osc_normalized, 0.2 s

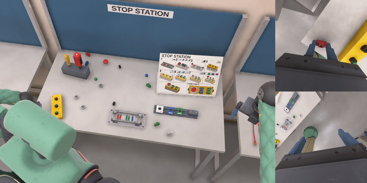R 605 -531 650, 0 0 -100, 0 -100 0, 110. L 243 550 30, 0 0 -100, 83 -56 0, 35. Base. Camera 1 -429 1525, 45 31 -84, 59 -80 2

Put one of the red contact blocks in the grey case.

[0.003, 0.001, -0.001, 0.000, 0.000, 0.000, -1.00, 0.011, -0.011, 0.098, -0.001, 0.003, 0.027, 0.55, 0.000, 0.000, 0.000]
